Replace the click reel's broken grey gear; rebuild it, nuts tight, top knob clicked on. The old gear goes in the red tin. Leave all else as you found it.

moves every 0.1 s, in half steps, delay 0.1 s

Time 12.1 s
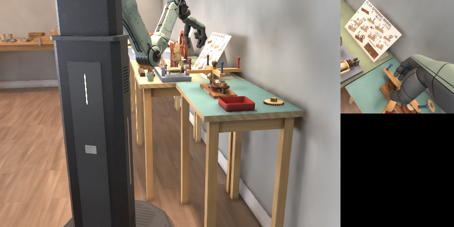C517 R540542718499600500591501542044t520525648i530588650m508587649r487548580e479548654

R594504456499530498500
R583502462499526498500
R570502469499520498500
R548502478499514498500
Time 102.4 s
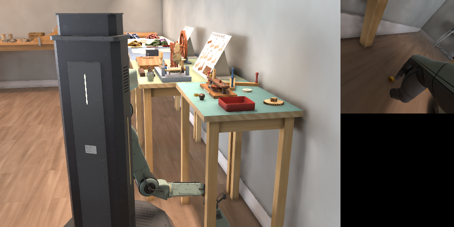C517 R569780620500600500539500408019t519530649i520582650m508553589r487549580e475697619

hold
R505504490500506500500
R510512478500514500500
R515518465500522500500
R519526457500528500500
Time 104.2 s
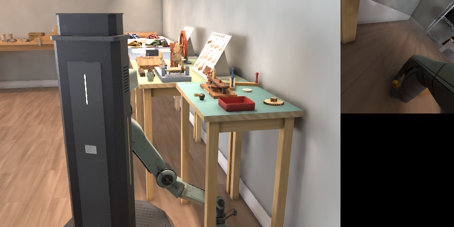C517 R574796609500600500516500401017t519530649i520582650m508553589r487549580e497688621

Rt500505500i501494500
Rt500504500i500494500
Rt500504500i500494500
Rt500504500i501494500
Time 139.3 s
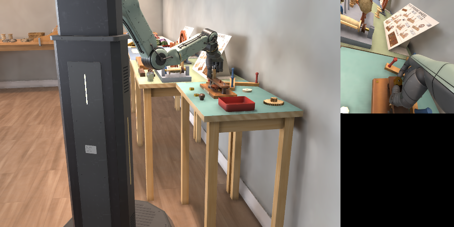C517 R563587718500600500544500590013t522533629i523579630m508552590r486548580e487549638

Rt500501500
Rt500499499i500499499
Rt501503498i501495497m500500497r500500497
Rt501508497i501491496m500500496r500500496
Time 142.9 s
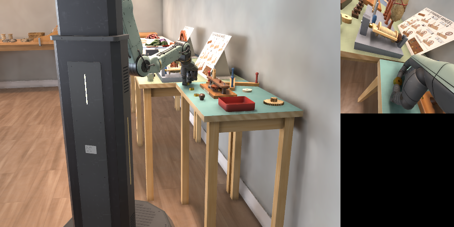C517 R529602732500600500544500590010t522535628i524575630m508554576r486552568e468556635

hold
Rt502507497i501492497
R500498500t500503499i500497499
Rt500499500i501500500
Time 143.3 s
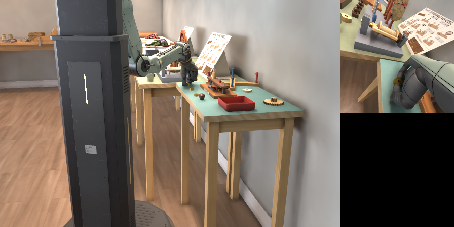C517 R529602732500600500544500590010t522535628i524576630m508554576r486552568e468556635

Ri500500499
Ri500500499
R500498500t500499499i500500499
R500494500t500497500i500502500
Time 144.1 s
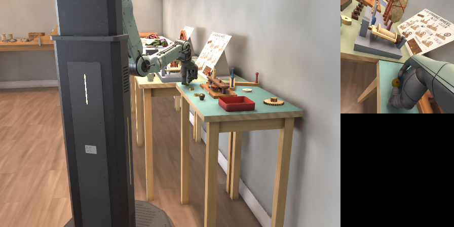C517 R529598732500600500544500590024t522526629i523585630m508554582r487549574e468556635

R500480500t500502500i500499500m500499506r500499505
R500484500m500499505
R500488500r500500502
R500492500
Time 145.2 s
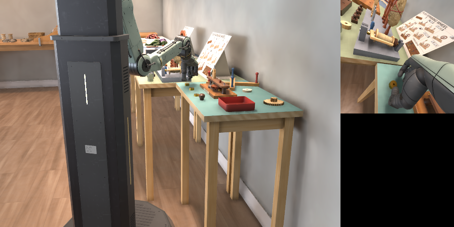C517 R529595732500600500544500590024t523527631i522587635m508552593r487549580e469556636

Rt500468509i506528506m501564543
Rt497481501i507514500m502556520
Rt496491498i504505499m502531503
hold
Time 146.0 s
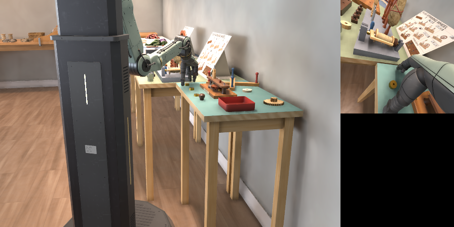C517 R530594731500600499545500589112t520491648i531623650m508622650r487549580e469556636

R528460469500520500500t500512500i500490500m500489500
R536446460500528500500t500511500i500490500m500489500
R544434452500534500500t500511500i500490500m500489500
R549428446500536500500t500511500i500490500m500489500
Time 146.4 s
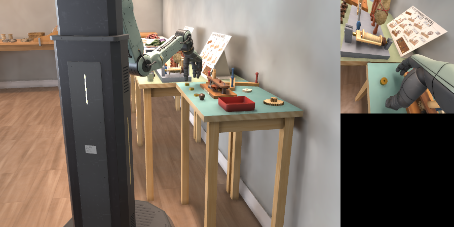C517 R535585725500600500558500582086t520505649i531611650m508610650r487549580e469556635

R551426446498536501500t500510500i500490500m500489500
R550428448498534501500t500503500i500489500m500495500
R546434451498534501500t500503500i500496500m500495500
R542444457498530499500i500496500
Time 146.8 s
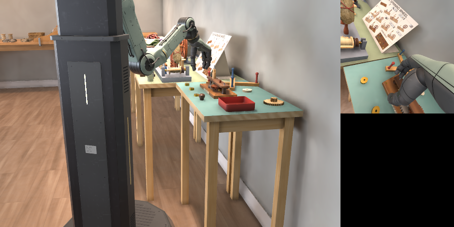C517 R546569713500600501577500563062t520516649i531598650m508597650r486549580e474554636

R535458463498526499500i500499500
R532478466498524501500t500508499i500495499m500495499r500500498
R535492463498526501500t500501500i500499500m500499500r500499500
R535508463498524501500r500500501
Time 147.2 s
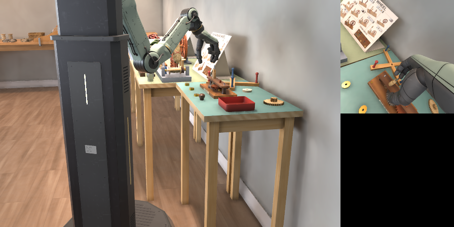C517 R555560703500600500590500543052t520521648i531593650m508592650r487549579e479552638

R528522469499520498500r500500501
R525540472499520498500m500501500
R527558469500522500500
R527566469500520500500
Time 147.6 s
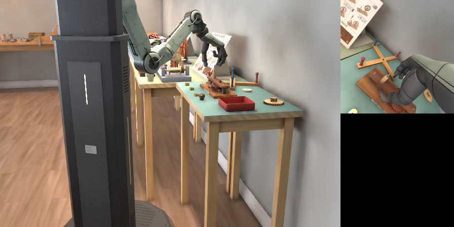C517 R562567696500600500596500527056t520519649i531594650m508593650r486548580e478554634

R522566475499516498500
R516558483499512498500
R507544494
R500534500
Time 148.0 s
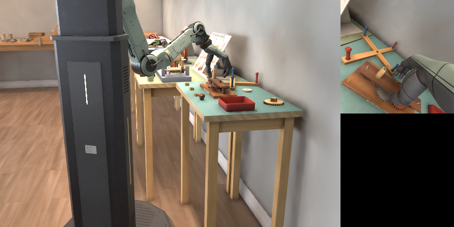C517 R566580691500600500599500516056t520519649i531594650m508594650r486548580e475555631

R498528501
R500518500
R500508500
hold
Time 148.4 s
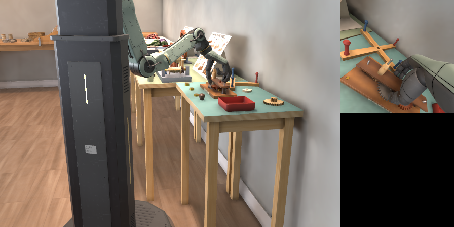C517 R566585691500600500599500517056t520519649i531594650m508594650r486548580e474556630

hold
hold
Rt500504500i500496500m500496500
Rt500505500i500494500m500495500
Rt500505500m500495500
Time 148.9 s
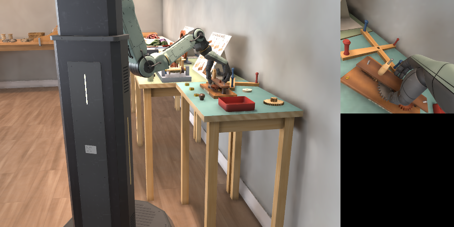C517 R566586691500600500599500517055t520519649i531593650m508593650r486548580e474556630

Rt500504500i500494500m500495500
Rt500504500i500494500m500495500
Rt500504500i500494500m500495500
Rt499500500i500498500m500499500
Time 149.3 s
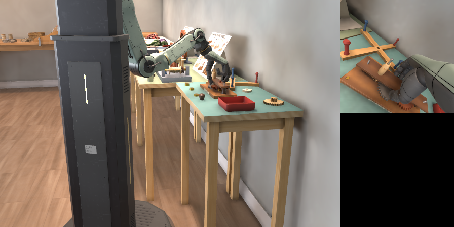C517 R566586691500600500599500517042t520525649i531585651m508586650r486548580e474556630

Rt500511498i499493498m500495498r500500498
Rt502523494i499488496m500490496r500500496
Rt503532490i498483495m499485494
Rt503530491m499486495r500500496
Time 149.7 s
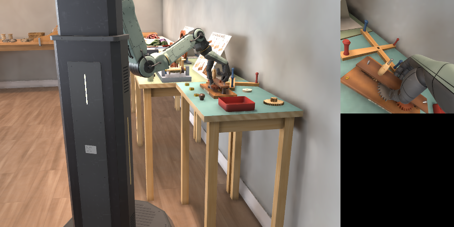C517 R566586691500600500599500517039t520526649i531584650m508585650r486548578e474556630

Rt503530491i498482496m499485495r500500497
Rr500500497
Rr500501497
hold
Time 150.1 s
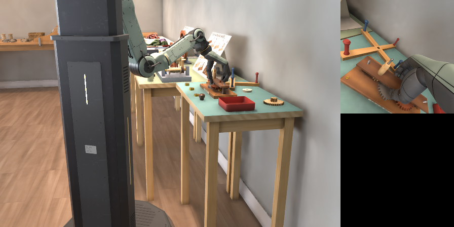C517 R566586691500600500599500517038t520527648i531584650m508584649r487549573e474556630

R500494500r500501497
R500488500
R500480500r500501497
R500474500
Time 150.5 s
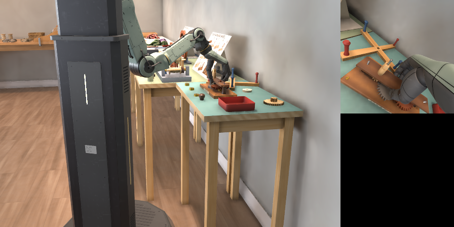C517 R566584691500600500599500517038t520527648i531584650m508584649r486550570e474556631

R500470500
R500466500r500501499
R500464500
R500464500
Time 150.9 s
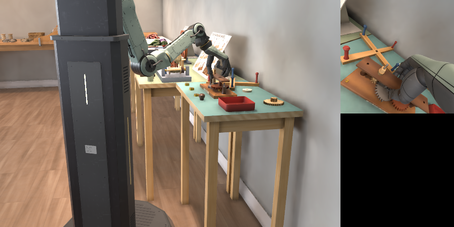C517 R566578691500600500599500517038t520527648i531584650m508584649r486551568e476555632

R500464500
R500464500
R500464500
R500464500
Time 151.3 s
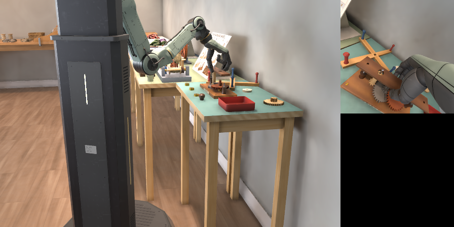C517 R566570691500600500599500517038t520527648i531584650m508584649r486551567e478554634

R495466504
R485468513
R469476523
R454486534
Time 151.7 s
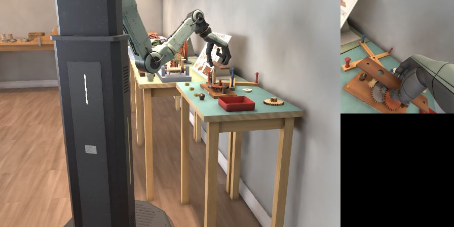C517 R565563692500600500599500517038t520527648i531584650m508584649r486551567e480552636

R449496540
R454502536
R459508531
R457514531
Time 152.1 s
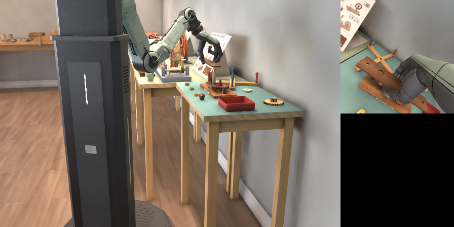C517 R555561700501600500599500516038t520527648i531584650m508584649r486551567e477553639

R459522531
R466526526
R469538523
R466554526
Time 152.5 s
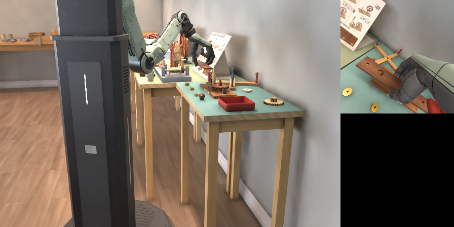C517 R546566707500600500599500517038t520527648i531584650m508584649r486551567e472554640

R461566530
R455574532500498500500
R455574532
R461568530
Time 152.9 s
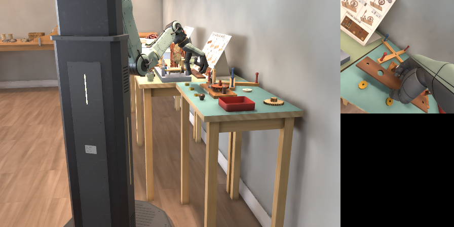C517 R538580713500600499599500517038t520527648i531584650m508584649r486551567e466556637

R471556523
R483544513
R491532505
R496520501
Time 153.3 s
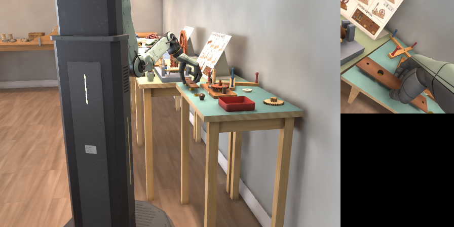C517 R531594718500600499599500517038t520527648i531584650m508584649r486551567e462557635

R500512500
hold
R500504500
hold
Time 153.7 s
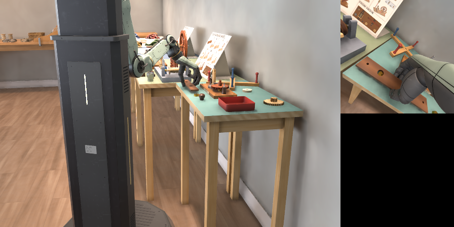C517 R531595718501600500598499517038t520527648i531584650m508584649r486551567e461557635

hold
Rt501516497i499491498m500493498
Rt499500500i500499500m500499500
R500502500t500499500i500501500m500501500
hold
Rt501500500i500501500m500501500
Ri500501500m500501500
R499494498t500496500i500505500m500505500r500500501
R500490500t500492500i500510500m500510500r500498506
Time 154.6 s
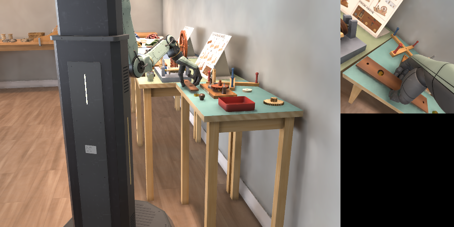C517 R531596718500600500598500517043t520524649i531586650m508587649r486551567e461557635

R500486500t499494500i500508500m500508500r500499506
R500482500i500503499m500503500r500499506
R500480500r500499506
R500480500t500501500i500499500r500499505
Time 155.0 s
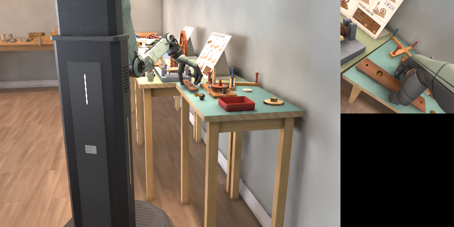C517 R531592718500600500598500517057t519518649i531594650m508595650r486550574e462557636

R500488500t500501500r500499504
hold
R500500500
hold
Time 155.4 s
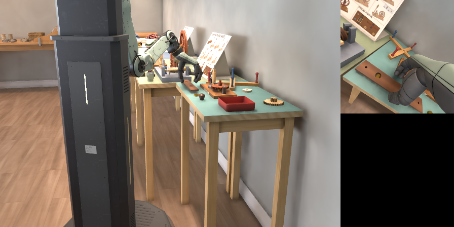C517 R531590718500600500598500517056t519518649i531594650m508594650r487548579e462557636

R502498499t500502500i500498500m500499500
R507488494t500505500i500494500m500495500
R511476487t500508500i500491500m500492500
R522460477t500511500i500490500m500490500
R532450466t500505500i500494500m500496500
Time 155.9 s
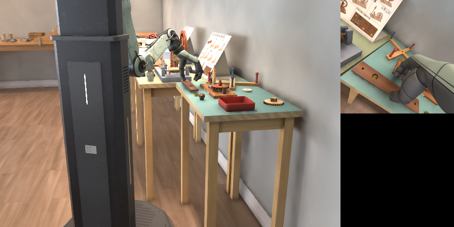C517 R533585715500600500598500517040t520526649i531585650m508586650r487548579e463557636

R538440460t500503500i500496500m500496500
R540434457t500499500i500499500m500500501
R537442462t500507498i499495499m500496499r500500499
R530456468t500501500i500499500m500499500r500500501
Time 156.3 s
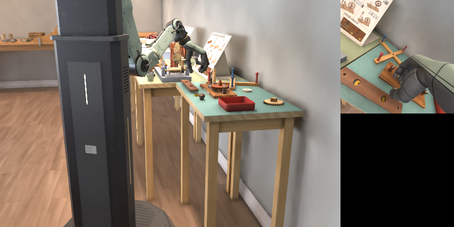C517 R541573707500600500598500517035t520529649i531581650m508584650r487548579e466556636

R524472474498502501500t500502500i500499500m500498500
R522486477t501511498i499495499m500494499r500500498
R528496469t500500501i500501500m500499500r500500499
R538504458r500500501
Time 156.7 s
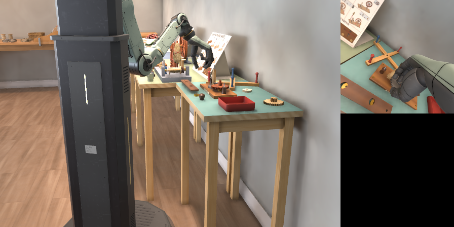C517 R548568700500600500599500517021t520537647i530577649m508578649r487548578e471555636

R549518446t499494501r500500502
R558528440r500500501
R560534435
R558534435
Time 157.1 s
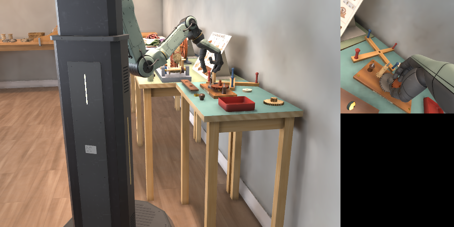C517 R558572689499600500599501517030t519532649i531580650m508581650r487548580e472556631

R547534447501502498500
R536534460
R521532477
R506530492
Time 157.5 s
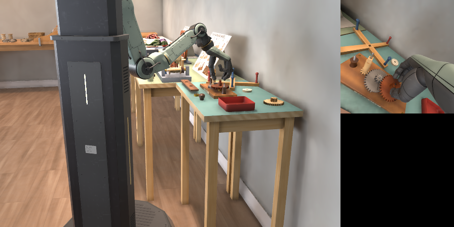C517 R568580678500600500599500516030t519531649i531580650m508581650r487548580e473557625

R500526500
R499522502
R498512501
hold
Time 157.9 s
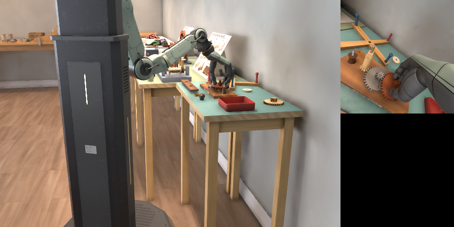C517 R568585678500600500599500516030t519531649i531580650m508581650r487548580e471558624

R500500500
hold
Rt500502500i500498500m500499500
Rt500505500i500495500m500496500
hold
Rt500504500i500495500m500495500
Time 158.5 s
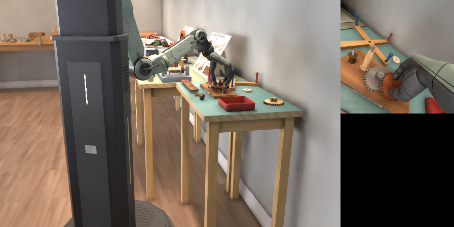C517 R568585678501600500599499516024t519534649i531577650m508578650r487548580e471558624

Rt500504500i500495500m500495500
Ri500495500m500495500
Rt500504500i500495500m500495500
Rt500504500i500495500m500495500
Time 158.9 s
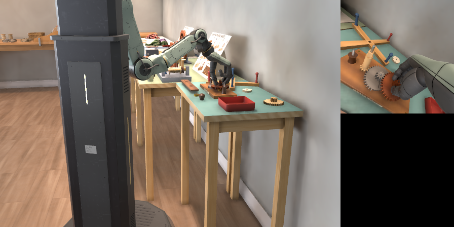C517 R568585678501600500599499516014t520539649i531572650m508572650r487548580e471558624

Rt500501500i500500499m500495500
Rt500504499i499497499m500499499r500500499
Rt501511496i499494497m500496497r500500497
Rt501513496i499492498m500495497r500500496
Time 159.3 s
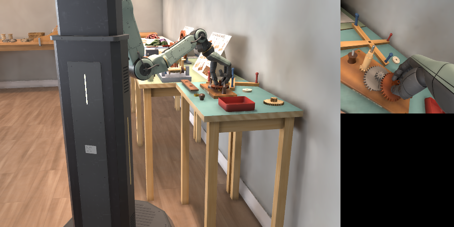C517 R568585678501600500599499516012t520540649i531571650m508570650r487548580e471558624

hold
Rt501512497m499494498r500500497
Ri498492497r500500497
Rt501513496r500500497
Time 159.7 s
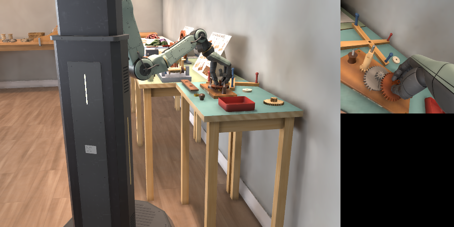C517 R568585678501600500599499516009t520541648i531570650m508569649r487548575e471558624

Rt501514496i498491497m500495498r500501497
Rr500501497
Rr500501497
Rt501514495i498490497m500494498r500501497
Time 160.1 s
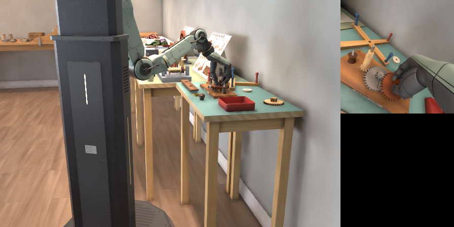C517 R568585678501600500599499516008t520542648i531570650m508569649r487549571e471558624

hold
Rt501515495r500501498
R500498500t501516495m500494497r500502498
R500494500i497490496
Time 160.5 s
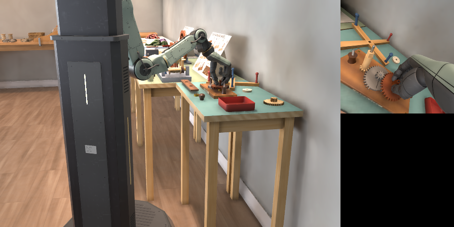C517 R568585678501600500599499516008t520542648i532569650m508568649r486551568e471558624

R500488500
R500482500t502517494i498489496
R500478500m500493497
R500474500
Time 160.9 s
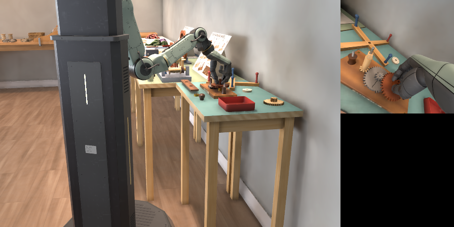C517 R568582678501600500599499516007t519542648i531569650m508569649r486552567e472557625

R500472500t503517494
R500472500
R502472499
R510474497
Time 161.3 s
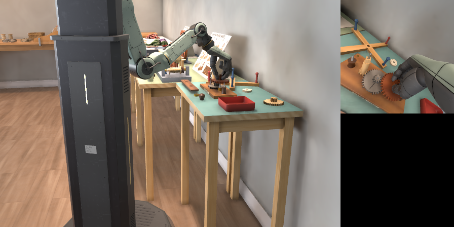C517 R568576678501600500599499516007t518543648i532568650m508569649r486552567e474557626

R521478492
R540488486
R551500481t505517494i497490496m499492496
R547504484
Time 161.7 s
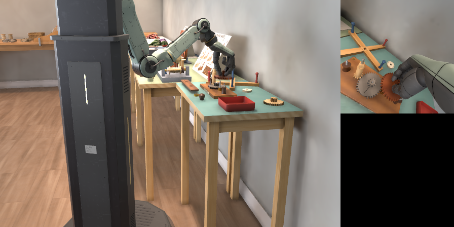C517 R575573676500600500599500516007t518543648i532568650m508569649r486552567e480554628

R540508486500500500500
R537518485
R541530484
R555542482
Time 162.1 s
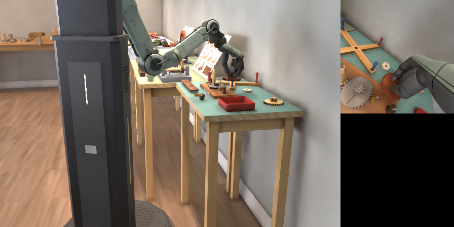C517 R583575673500600500599500516007t519543648i532569650m507568649r486552567e484553628

R564550477
R560552478
R551546483
R533538486
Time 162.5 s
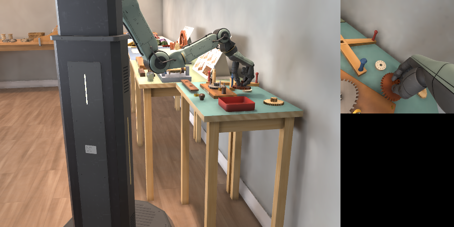C517 R597587668499600500599501516007t519543648i532569650m507568649r486552567e492550627

R519530493
R507524496
R500516500t505517495i497488496m500493497
R498508501
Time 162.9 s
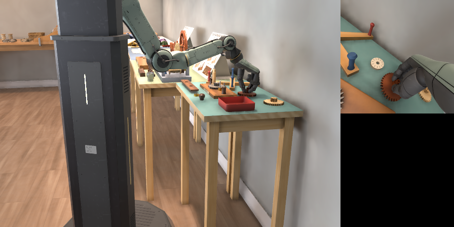C517 R601593667500600500599500516007t519543648i532569650m507568649r486552567e493549626

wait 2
Rt503513496i498491497m500495498
R500500500t501504499i499497499m500498499
Rt500499500i500501500m500501500
hold
Ri500501500m500501500
